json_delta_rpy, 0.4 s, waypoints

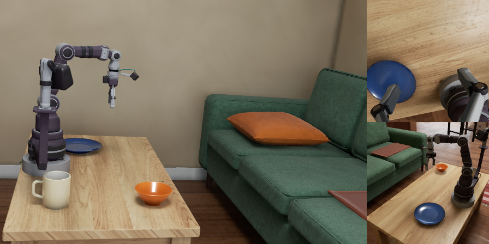R 231 75 244, 0 0 -100, 0 -100 0, 79. Camera 48 -1691 597, 26 94 -22, 97 -24 10

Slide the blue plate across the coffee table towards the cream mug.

{"arm": {"position": {"x": -46.6, "y": 73.8, "z": -60.9}, "rotation": {"roll": 1.8, "pitch": 0.6, "yaw": 0.0}, "grip": 0.23}}
